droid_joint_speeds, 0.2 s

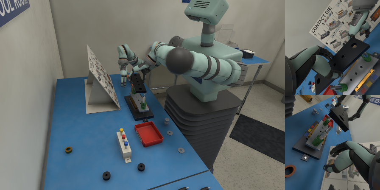R joints 34 37 -3 117 113 -121 14, 447 -195 99, 1 0 -100, 32 95 0, 38, tips 13 14 104, 18 65 106, 3 64 106. L joints 113 34 -82 120 97 -103 137, 412 -52 187, 0 0 -100, -99 16 0, 50, tips 13 -8 105, 17 -70 105, 3 -70 105. Torso joints 203. Base. Camera 697 722 619, -32 -78 -53, -94 34 7

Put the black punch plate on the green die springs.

[0.02, 0.00, -0.01, 0.00, 0.00, 0.00, 0.01, 0.53, 0.000, 0.000, 0.000, 0.000, 0.000, 0.000, 0.000, 0.000, 0.000, 0.37, -0.28, -0.25, -0.04, 0.41, -0.24, 0.96, 0.57, 0.000, 0.000, 0.000, 0.000, 0.000, 0.000, 0.000, 0.000, 0.000, -0.003, 0.000, 0.000, 0.00]
